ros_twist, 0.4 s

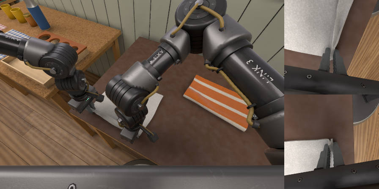R 292 30 15, 0 0 -100, -90 43 0, 9. L 407 236 16, 0 0 -100, -87 49 -1, 9. Base. Head 0 56. Camera 119 0 565, 56 0 -83, 0 -100 0

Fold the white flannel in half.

right_twist: {linear: {x: 0.003, y: -0.002, z: 0.008}, angular: {x: 0.00, y: -0.01, z: 0.00}}
right_gripper: {position: 0.005}
left_twist: {linear: {x: 0.004, y: -0.003, z: 0.006}, angular: {x: 0.01, y: 0.01, z: -0.01}}
left_gripper: {position: 0.005}
cmd_vel: {linear: {x: 0.000, y: 0.000}, angular: {z: 0.000}}
head: {pan: 0.00, tilt: 0.00}
